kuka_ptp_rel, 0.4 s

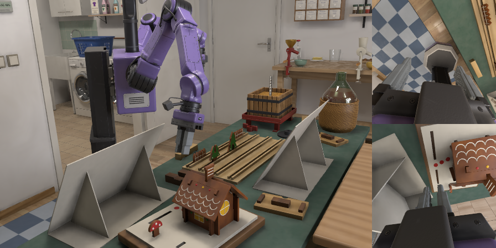R joints 154 8 -70 124 16 -39 -99, 170 -635 220, -26 -20 -94, 59 -81 0, 17. L joints 154 46 41 122 -28 -87 77, 423 164 310, 0 0 -100, -1 -100 0, 94. Torso joints 704. Camera -14 -1664 625, 18 94 -29, 98 -20 -4

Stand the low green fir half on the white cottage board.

R: PTP_REL {A1 -1.35, A2 -11.48, A3 13.55, A4 8.81, A5 6.75, A6 0.54, A7 8.03}
L: PTP_REL {A1 0.07, A2 -0.06, A3 0.05, A4 -0.05, A5 0.14, A6 -0.09, A7 0.03}
